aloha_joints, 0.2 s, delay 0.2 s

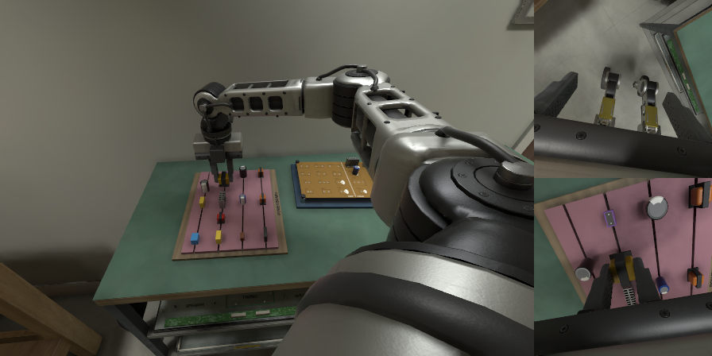R joints 84 58 -92 82 -92 82 -109, 493 -361 881, 0 0 -100, -73 -69 0, 27. L joints 105 37 -91 111 -76 93 -106, 388 113 1022, 0 0 -100, 0 -100 0, 110. Torso joints 393. Base. Head -50 40. Camera 95 -65 1276, 49 -59 -64, -77 -64 0
[1.833, 0.643, -1.592, 1.937, -1.326, 1.622, -1.842, 1.00, 1.473, 1.007, -1.613, 1.438, -1.606, 1.437, -1.896, 0.24, 0.393, 0.000, 0.000, 0.000, -0.875, 0.691]

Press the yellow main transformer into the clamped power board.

[1.833, 0.643, -1.592, 1.937, -1.326, 1.622, -1.842, 1.00, 1.513, 1.220, -1.583, 1.606, -1.592, 1.504, -1.636, 0.00, 0.393, 0.000, 0.000, 0.000, -0.874, 0.691]
